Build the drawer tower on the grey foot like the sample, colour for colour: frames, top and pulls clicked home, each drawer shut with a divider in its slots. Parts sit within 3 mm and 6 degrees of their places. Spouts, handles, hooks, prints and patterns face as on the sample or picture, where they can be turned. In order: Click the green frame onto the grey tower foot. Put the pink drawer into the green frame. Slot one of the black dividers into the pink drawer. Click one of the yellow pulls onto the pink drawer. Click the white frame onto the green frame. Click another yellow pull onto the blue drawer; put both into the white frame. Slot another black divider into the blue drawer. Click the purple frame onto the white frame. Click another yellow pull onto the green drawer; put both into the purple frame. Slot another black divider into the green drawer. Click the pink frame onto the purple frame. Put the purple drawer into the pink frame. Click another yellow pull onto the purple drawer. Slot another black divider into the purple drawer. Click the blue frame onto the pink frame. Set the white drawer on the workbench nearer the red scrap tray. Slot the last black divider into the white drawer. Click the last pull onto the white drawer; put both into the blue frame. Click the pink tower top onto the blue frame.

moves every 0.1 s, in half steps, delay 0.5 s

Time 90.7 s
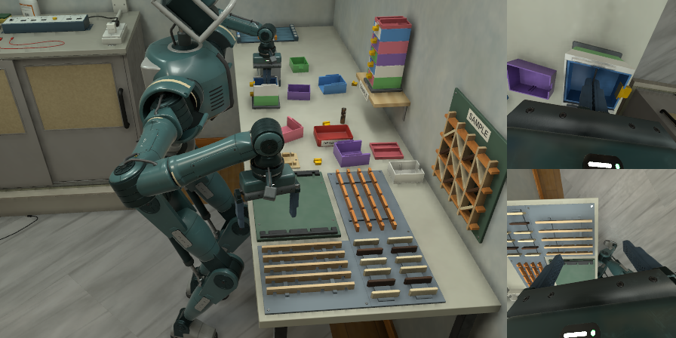C535 R504679453499600500404500473110e435651453 L512716701499600501400499499001e442644716

hold
hold
hold
hold
hold
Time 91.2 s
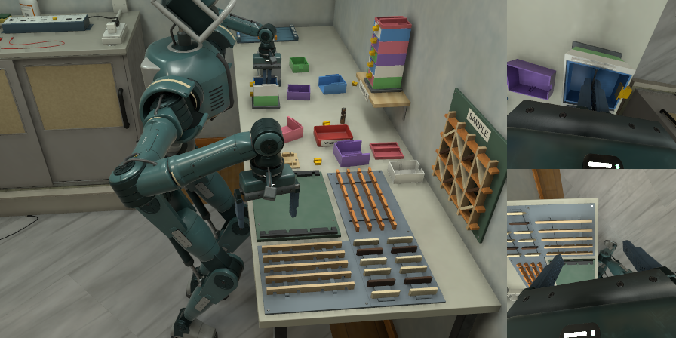C535 R504679453499600500404500473110e435651453 L512716701498600500400498499013e442644716

L500482500e494510499
L500464500e488508498
L500446500
L504440493500504500500
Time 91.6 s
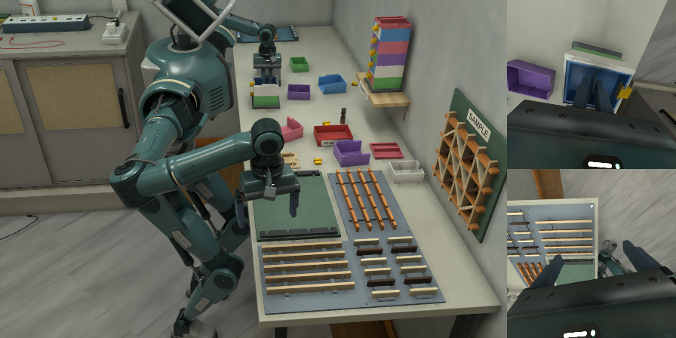C535 R504679453499600500404500473110e435651453 L512716701498600500400498499013e442644716

L531454453496520500500
L560478407493536501540
L575496383493544501540
L577504380493546501540
